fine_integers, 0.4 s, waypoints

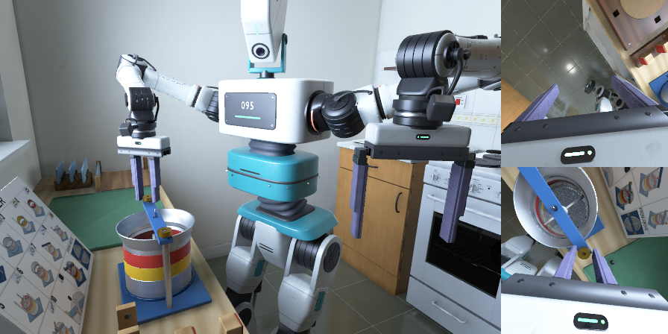R 390 -141 204, 0 -1 -100, 50 -87 1, 38. L 270 470 274, 0 0 -100, 64 -77 0, 128. Base. Camera 750 609 484, -69 -68 -24, -70 71 1
39044,-14148,20375,30279,8109,-65,3815,27048,47013,27368,29495,10753,51,12800,0,0,0

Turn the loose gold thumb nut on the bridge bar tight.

39034,-14073,20384,23893,20355,-110,3815,26980,47049,27383,29495,10754,54,12800,3,-2,-1
